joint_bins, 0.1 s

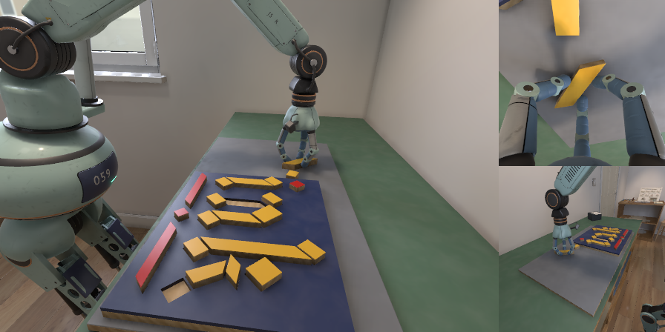R joints -11 46 79 -2 47 -118, 569 117 33, 0 0 -100, -64 77 0, 32, tips 0 -27 147, 21 12 147, -18 11 147. Torso joints 277. Base. Camera 514 -565 324, -10 90 -43, 99 12 2

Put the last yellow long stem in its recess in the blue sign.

128 128 128 128 128 128 27 128 130 127 125 127 127 131 127 127 128 128 128 128
